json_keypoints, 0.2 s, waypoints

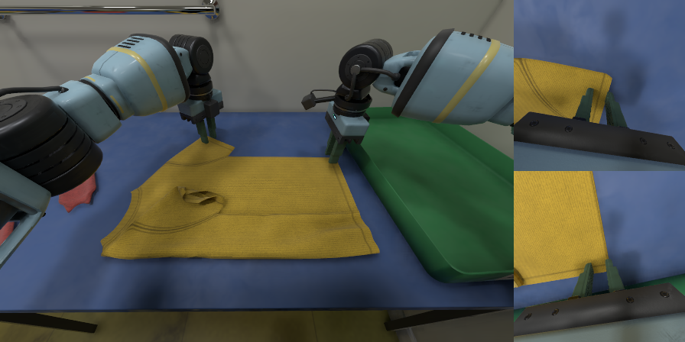R 619 -193 27, -1 0 -100, 100 0 -1, 23. L 711 142 21, 0 1 -100, 84 -55 -1, 23. Base. Head 0 45. Camera 255 0 332, 71 0 -71, 0 -100 0
{"right": {"points": [619.7, -193.3, 147.0, 597.3, -193.4, 27.2, 640.6, -193.4, 26.9]}, "left": {"points": [711.5, 141.2, 141.0, 729.0, 130.3, 20.8, 693.0, 153.7, 21.1]}, "base": [0.0, 0.0, 0.000], "head": [-0.001, 0.785]}

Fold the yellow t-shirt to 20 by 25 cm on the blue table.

{"right": {"points": [620.7, -193.3, 143.0, 598.3, -193.4, 23.2, 641.6, -193.4, 22.9]}, "left": {"points": [711.5, 142.2, 139.0, 729.0, 131.3, 18.8, 693.0, 154.7, 19.1]}, "head": [-0.003, 0.784]}
